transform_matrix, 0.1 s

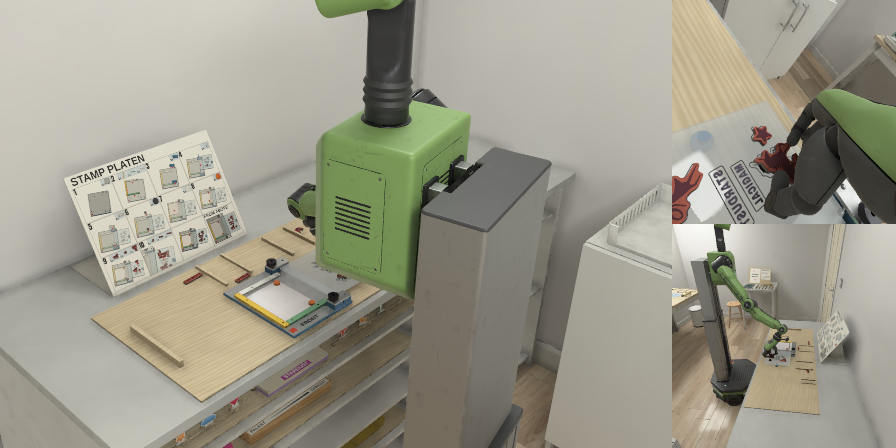R 396 -490 31, 3 0 -100, -95 -32 -3, 20, tips 17 22 106, 17 71 108, 6 44 67, -10 42 59. Base. Camera -419 885 1067, 46 -74 -49, -85 -53 2
matrix: 0.317 -0.948 0.026 0.396 -0.948 -0.317 0.002 -0.490 0.006 -0.025 -1.000 0.031; gripper: 0.020; thumb: 0.017 0.022 0.106; index: 0.017 0.071 0.108; middle: 0.006 0.044 0.067; ring: -0.010 0.042 0.059
base: 0.000 0.000 0.000

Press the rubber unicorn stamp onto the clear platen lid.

matrix: 0.317 -0.948 0.025 0.396 -0.948 -0.317 0.003 -0.490 0.005 -0.025 -1.000 0.031; gripper: 0.017; thumb: 0.017 0.023 0.105; index: 0.018 0.067 0.106; middle: 0.006 0.044 0.066
base: 0.000 0.000 -0.001
